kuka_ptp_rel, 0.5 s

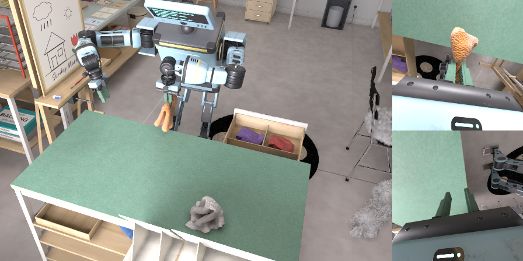R joints 117 69 -84 107 -77 85 -51, 474 -332 941, 0 27 -96, -100 2 1, 32. L joints 125 16 -85 97 96 -96 80, 468 16 984, 1 0 -100, -4 -100 0, 10. Torso joints 387. Base. Camera 1880 535 2019, -75 -20 -63, -28 96 4

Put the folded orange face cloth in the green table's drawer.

R: PTP_REL {A1 -0.08, A2 0.06, A3 -0.03, A4 -0.03, A5 -0.01, A6 -0.07, A7 -0.10}
L: PTP_REL {A1 0.07, A2 16.43, A3 0.19, A4 13.45, A5 -0.31, A6 -0.21, A7 -3.14}
L: GRIP(5.4)
